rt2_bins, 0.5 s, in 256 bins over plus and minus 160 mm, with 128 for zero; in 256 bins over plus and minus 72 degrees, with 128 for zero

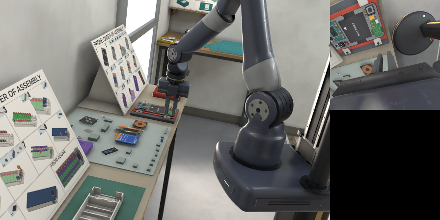R 278 -297 54, 1 -1 -100, -94 35 -1, 15. Base. Camera 589 927 584, -21 -90 -39, -98 17 14

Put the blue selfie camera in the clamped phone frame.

0 156 209 127 128 129 128 220 128 128 128
